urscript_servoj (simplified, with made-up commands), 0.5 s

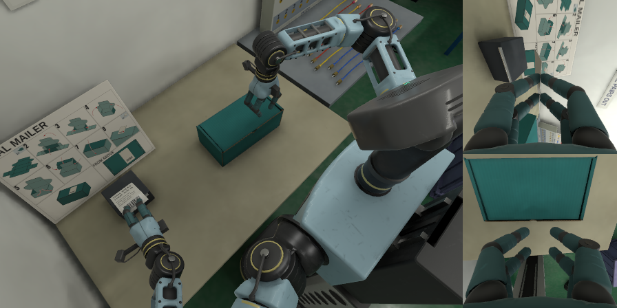R joints 102 41 -90 112 -79 94 -14, 418 -118 1032, 0 0 -100, -9 -100 0, 30, tips 19 -23 131, 19 23 131, -19 23 131, -19 -23 131. L joints 56 113 -92 139 -47 -24 -52, 442 362 989, 94 -14 -31, 31 -5 95, 0, tips 19 7 130, 19 -5 130, -19 -6 131, -19 6 131. Torso joints 691. Base. Camera 88 326 1722, 35 -33 -88, -70 -72 -1
right: servoj([1.7739, 0.7223, -1.5651, 1.9504, -1.3798, 1.6419, -0.2502])
right: rq_move(186)
right: set_thumb([0.019, -0.023, 0.131])
right: set_index([0.019, 0.023, 0.131])
right: set_middle([-0.019, 0.023, 0.131])
right: set_ring([-0.019, -0.023, 0.131])
left: servoj([0.9841, 1.9793, -1.6106, 2.4272, -0.8146, -0.4147, -0.9156])
left: rq_move(255)
left: set_thumb([0.019, 0.007, 0.130])
left: set_index([0.019, -0.005, 0.130])
left: set_middle([-0.019, -0.006, 0.131])
left: set_ring([-0.019, 0.006, 0.131])
set_torso([0.691])
set_base([0.000, 0.000, 0.0000])

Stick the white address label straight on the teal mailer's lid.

right: servoj([1.7738, 0.7233, -1.5650, 1.9513, -1.3803, 1.6414, -0.2503])
right: set_thumb([0.019, -0.024, 0.131])
right: set_index([0.019, 0.023, 0.130])
left: servoj([0.9880, 1.9958, -1.6060, 2.4391, -0.8169, -0.4064, -0.9087])
left: set_thumb([0.019, 0.000, 0.127])
left: set_index([0.019, 0.007, 0.124])
left: set_middle([-0.019, 0.006, 0.125])
left: set_ring([-0.019, -0.008, 0.125])
set_base([0.000, 0.000, -0.0007])
